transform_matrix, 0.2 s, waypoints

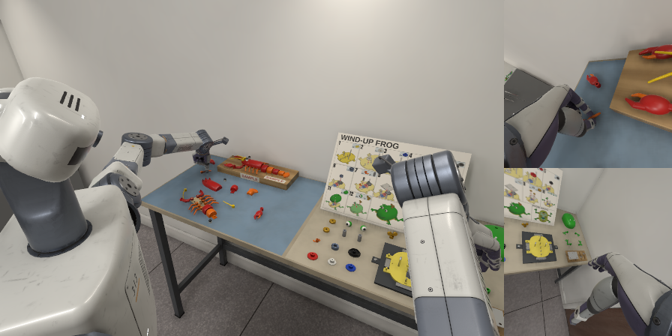R 633 -129 289, 0 0 -100, 100 0 0, 96, tips 15 -12 123, 21 106 124, 4 106 125, -13 107 122, -28 104 102. L 352 867 17, 0 0 -100, 4 -100 0, 0, tips 15 -36 125, 17 -54 126, 7 -43 73, -10 -40 65, -21 -39 59. Base. Camera 228 -386 685, 24 85 -48, 96 -29 -3
right matrix: 0.000 1.000 0.000 0.633 1.000 0.000 0.000 -0.129 0.000 0.000 -1.000 0.289; gripper: 0.096; thumb: 0.015 -0.012 0.123; index: 0.021 0.106 0.124; middle: 0.004 0.106 0.125; ring: -0.013 0.107 0.122; little: -0.028 0.104 0.102
left matrix: 0.999 0.039 0.003 0.352 0.039 -0.999 0.004 0.867 0.003 -0.004 -1.000 0.017; gripper: 0.000; thumb: 0.015 -0.036 0.125; index: 0.017 -0.054 0.126; middle: 0.007 -0.043 0.073; ring: -0.010 -0.040 0.065; little: -0.021 -0.039 0.059
base: 0.000 0.000 0.000

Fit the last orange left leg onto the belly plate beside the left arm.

right matrix: 0.000 1.000 0.000 0.633 1.000 0.000 0.001 -0.129 0.001 0.000 -1.000 0.289
left matrix: 0.999 0.039 0.003 0.352 0.039 -0.999 0.004 0.867 0.003 -0.004 -1.000 0.019; thumb: 0.016 -0.044 0.123; index: 0.018 -0.047 0.124; middle: 0.007 -0.043 0.071; ring: -0.010 -0.040 0.063; little: -0.021 -0.039 0.057
